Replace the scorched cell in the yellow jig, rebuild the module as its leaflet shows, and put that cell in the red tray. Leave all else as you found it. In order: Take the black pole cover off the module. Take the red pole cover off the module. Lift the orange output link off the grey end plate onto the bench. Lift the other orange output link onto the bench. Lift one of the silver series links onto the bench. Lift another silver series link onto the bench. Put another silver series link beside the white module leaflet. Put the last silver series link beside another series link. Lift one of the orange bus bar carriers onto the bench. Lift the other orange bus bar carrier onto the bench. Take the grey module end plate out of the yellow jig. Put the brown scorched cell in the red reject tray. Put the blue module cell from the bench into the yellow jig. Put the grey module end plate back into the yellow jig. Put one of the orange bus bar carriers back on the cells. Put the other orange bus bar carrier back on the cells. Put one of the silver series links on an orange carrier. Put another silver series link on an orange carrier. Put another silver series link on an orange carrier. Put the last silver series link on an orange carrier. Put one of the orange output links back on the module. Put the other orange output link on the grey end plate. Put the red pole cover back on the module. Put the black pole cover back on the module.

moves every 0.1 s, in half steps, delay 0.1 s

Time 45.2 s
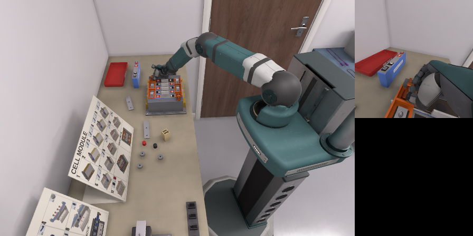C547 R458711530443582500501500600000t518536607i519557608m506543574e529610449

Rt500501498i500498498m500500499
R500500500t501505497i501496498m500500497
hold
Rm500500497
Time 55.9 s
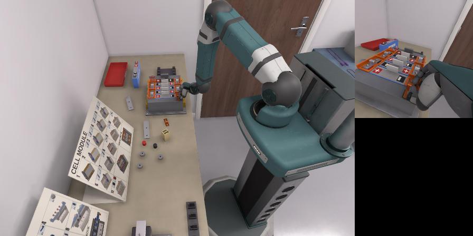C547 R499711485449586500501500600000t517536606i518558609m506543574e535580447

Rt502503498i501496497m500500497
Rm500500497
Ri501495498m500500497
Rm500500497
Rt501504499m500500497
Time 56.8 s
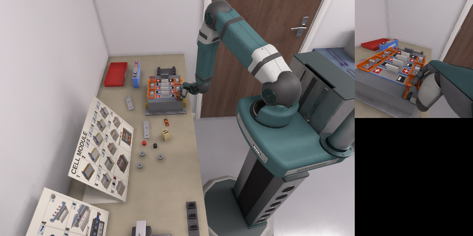C547 R499711485450586500500500600000t517536605i519557608m506544567e535580447

R502470500t501502500i500498499m500501498
R500470500t501501500m500501500
R500476500m500500502
R500482500m500500503
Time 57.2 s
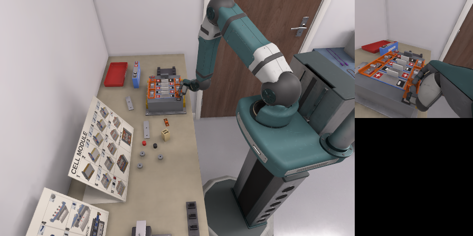C547 R499705485450586500501500600000t518536606i518557608m506544564e537573444

R500488500
R500492500
hold
hold
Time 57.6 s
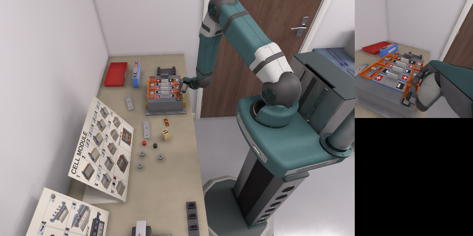C547 R499702485450586500501500600000t518535606i518557608m506544567e537572444

hold
R501494480500498500500
R500488458500494500500
R500490429500490500500
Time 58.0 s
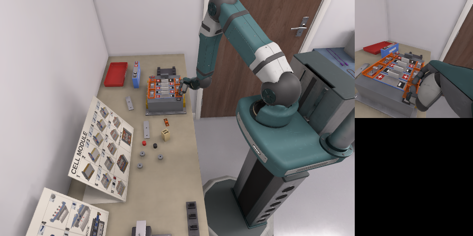C547 R500702482450586500500500600000t518535606i518557608m506544567e537571443

R501498409500488500500
R501514399500486500500t500502499
R499526397500484500500t500503498
R497532395500482500500i501497498m500500499
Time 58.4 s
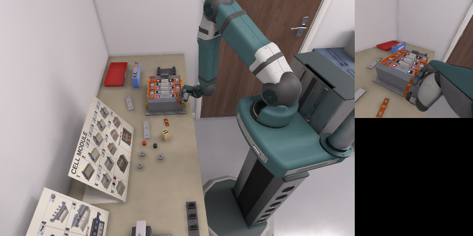C547 R500703461450587495489500599000t518536606i518557608m506544567e530572438

R497534395500482500500
R497538397500480500500t500502500i500498499
R497538399500480500500
R499538397498478500500
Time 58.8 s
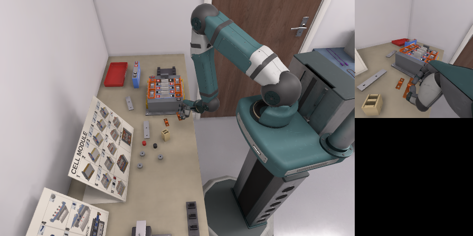C547 R501710442451587489476499597000t518536606i519557608m507544566e522579435

R499538397498476500500m500500501
R497538399500474502500
R497536397500472502500t500502499
R499536397498472500500
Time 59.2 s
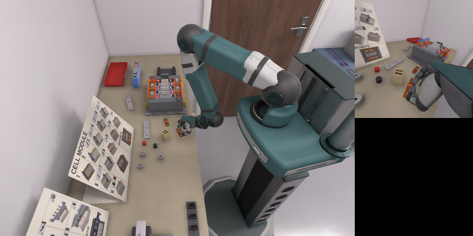C547 R501718420454587480460499591000t518536606i518557608m507544567e510592427

R499538399498470500500
R497538399500468500500t500503498i501497498
R498536405500468500500m500500499
R499536427498476500500t500504498i501496498m500500498
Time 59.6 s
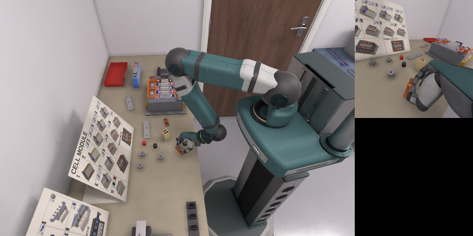C547 R501726399460587471440499580000t518536606i519557608m507544567e500605411

R499538452498484500500m500500497
R498536476i501495497
R499530492m500501498
R500522498t500502499i500497498m500501500
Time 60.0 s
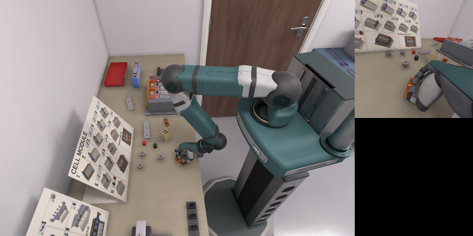C547 R501735390463586466432500574000t517536605i519557608m507545564e497616400

R500514500t501501500i500498499m500500502
R500506500m500499503
hold
Rt500502499
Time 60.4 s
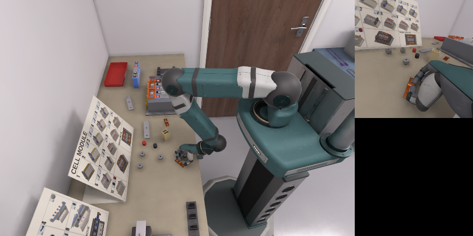C547 R501736390463586466432500574000t518536605i519557608m507544566e497618400

Rt500503499i500497499
Rt500502499i500498499
Rt500501500i500499500
Rt500499500i500501500
Rt500496502i500503500
Rt500494502i500505500
Rt500493501i499508500m500500504
Rm500500505
Rt500498499m500500506
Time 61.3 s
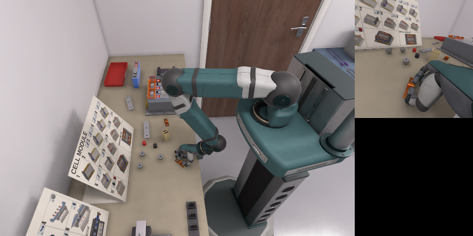C547 R501737390463586466432500574009t518530607i518563608m507544567e497618400

Ri500501500
R500492500m500500503
R500486502
R505482505
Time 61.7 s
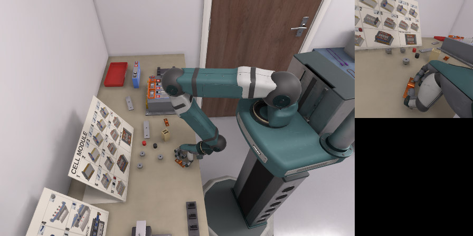C547 R501736390463586466432500574012t518528606i518566608m507544573e497618400

R509480509500504500500
R514484510500506500500
R514488510
R509492509500504500500
